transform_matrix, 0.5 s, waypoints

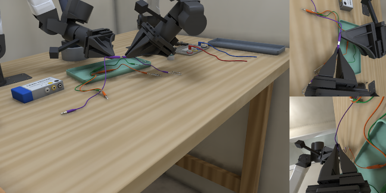R 288 -61 70, 93 26 -26, -23 -13 -96, 5. L 313 -15 70, -45 -53 -72, -89 26 37, 5. Camera 889 -493 266, -68 62 -40, 69 73 -4
right matrix: 0.283 -0.231 0.931 0.288 -0.957 -0.126 0.260 -0.061 0.057 -0.965 -0.257 0.070; gripper: 0.005
left matrix: 0.016 -0.891 -0.453 0.313 -0.807 0.256 -0.532 -0.015 0.590 0.374 -0.715 0.070; gripper: 0.005

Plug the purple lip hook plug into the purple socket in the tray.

right matrix: 0.274 -0.226 0.935 0.288 -0.960 -0.124 0.251 -0.063 0.060 -0.966 -0.251 0.071; gripper: 0.000
left matrix: 0.015 -0.890 -0.455 0.313 -0.807 0.258 -0.531 -0.017 0.590 0.375 -0.715 0.071; gripper: 0.000
